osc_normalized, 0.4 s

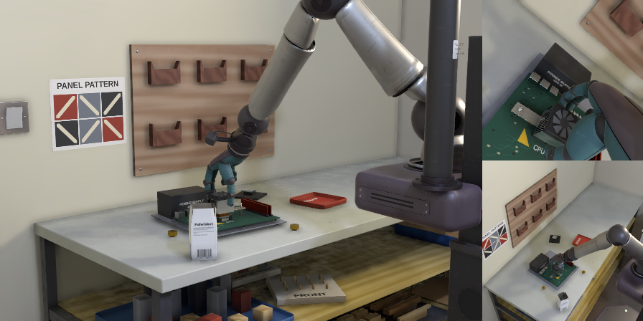R 526 245 75, 0 0 -100, 100 3 0, 62, tips 15 8 125, 24 85 126, 7 85 125, -10 40 66, -21 39 60. Base. Camera -819 1132 445, 81 -57 -17, -58 -82 0

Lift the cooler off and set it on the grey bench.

[0.000, 0.000, 0.000, 0.000, 0.000, 0.000, -0.19, 0.000, 0.024, 0.000, 0.000, -0.029, 0.000, 0.000, -0.030, -0.002, 0.000, 0.000, 0.000, 0.000, 0.000, 0.000, 0.000, 0.000, 0.000]
